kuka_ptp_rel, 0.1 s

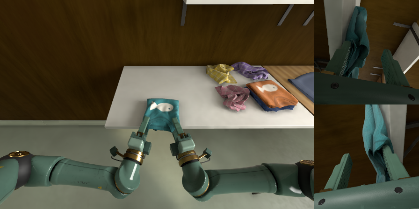R joints 54 36 -98 120 -31 -92 37, 486 -68 800, 97 26 2, 2 0 -100, 52. L joints 58 31 -102 117 -27 -96 38, 491 43 800, 96 -26 2, -2 -1 100, 52. Torso joints 202. Base. Head 0 48. Camera 208 0 1233, 67 0 -74, 0 -100 0

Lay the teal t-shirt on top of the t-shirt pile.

R: PTP_REL {A1 0.03, A2 0.03, A3 0.11, A4 0.04, A5 0.53, A6 0.21, A7 -0.12}
R: GRIP(44.5)
L: PTP_REL {A1 0.63, A2 -0.18, A3 -0.78, A4 -0.31, A5 0.47, A6 -0.52, A7 0.82}
L: GRIP(45.0)
